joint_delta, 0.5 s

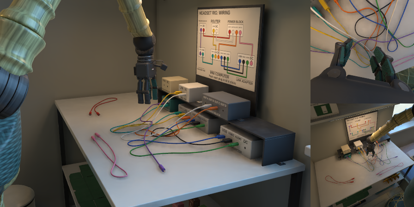R joints 146 -4 15 107 -13 -38 94, 708 -75 141, 3 -4 -100, -94 -35 -2, 60. Torso joints 561. Camera -192 -1020 464, 68 68 -26, 71 -71 -1

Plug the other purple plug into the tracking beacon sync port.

R557536418628532567562500
